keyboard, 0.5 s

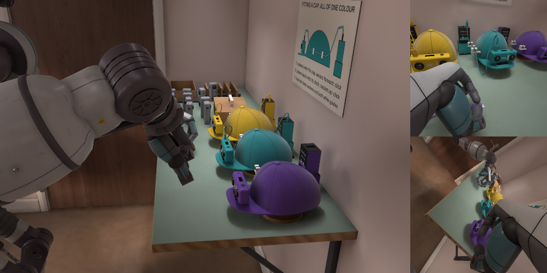R -31 326 590, 43 90 4, -9 0 100, 9, tips 24 37 133, 26 79 135, 9 55 93. L -85 532 1178, 4 82 -57, -100 0 -6, 0, tips 24 -44 133, 27 -70 136, 9 -56 79. Base. Camera 573, 0 39 92, 100 0 0

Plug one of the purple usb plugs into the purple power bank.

L> d3 r36 s54 e2
